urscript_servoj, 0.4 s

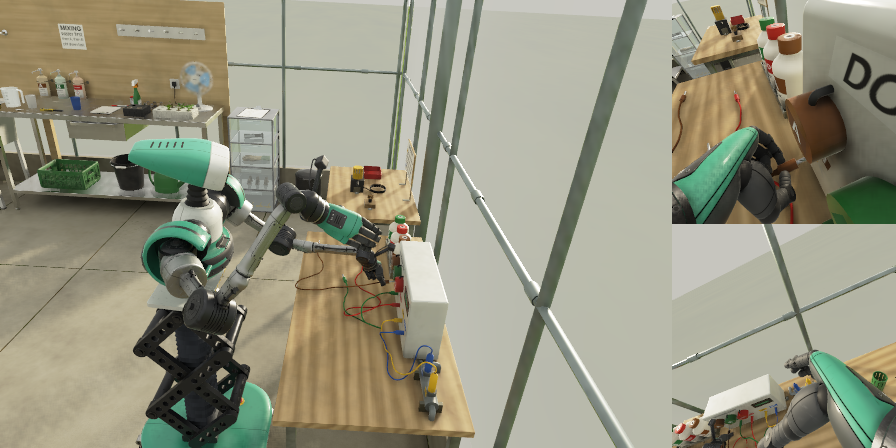R joints 92 60 -33 91 -94 89 -102, 522 -287 583, 27 78 -57, 89 -43 -17, 96, tips 15 -12 123, 21 106 124, 4 106 125, -13 107 122, -28 104 102. L joints 50 8 -27 59 -8 -87 117, 670 227 62, 42 -16 -89, 0 -98 18, 1, tips 18 -35 105, 18 -58 107, 7 -45 63, -10 -44 55, -22 -42 50. Torso joints 290. Base. Camera 479 -1323 1111, -1 89 -45, 100 3 5
servoj([1.6100, 1.0505, -0.5730, 1.5822, -1.6392, 1.5479, -1.7888]) # right
rq_move(0) # right
set_thumb([0.015, -0.012, 0.123]) # right
set_index([0.021, 0.106, 0.124]) # right
set_middle([0.004, 0.106, 0.125]) # right
set_ring([-0.013, 0.107, 0.122]) # right
set_little([-0.028, 0.104, 0.102]) # right
servoj([0.8772, 0.1391, -0.4753, 1.0263, -0.1421, -1.5260, 2.0484]) # left
rq_move(252) # left
set_thumb([0.018, -0.035, 0.105]) # left
set_index([0.018, -0.058, 0.107]) # left
set_middle([0.007, -0.045, 0.063]) # left
set_ring([-0.010, -0.044, 0.055]) # left
set_little([-0.022, -0.042, 0.050]) # left
set_torso([0.290])
set_base([0.000, 0.000, 0.0000])

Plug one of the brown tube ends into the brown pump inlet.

servoj([0.8600, 0.1470, -0.4739, 1.0586, -0.1420, -1.5400, 2.0469]) # left
rq_move(255) # left
set_thumb([0.021, -0.052, 0.096]) # left
set_index([0.023, -0.042, 0.097]) # left
set_middle([0.007, -0.046, 0.062]) # left
set_ring([-0.010, -0.043, 0.055]) # left
set_little([-0.021, -0.042, 0.050]) # left
set_base([0.000, 0.000, 0.0001])
